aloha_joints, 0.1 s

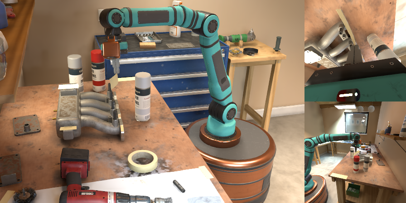R joints -25 16 69 12 92 -55, 733 371 1064, -6 21 -98, -99 14 9, 0. Base. Camera 831 1807 1614, -16 -89 -44, -99 17 2
[-0.443, 0.286, 1.203, 0.213, 1.607, -0.967, 0.00, 0.000, 0.000, 0.000]

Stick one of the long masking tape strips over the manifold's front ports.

[-0.485, 0.275, 1.274, 0.124, 1.538, -1.078, 0.00, 0.000, 0.000, 0.000]
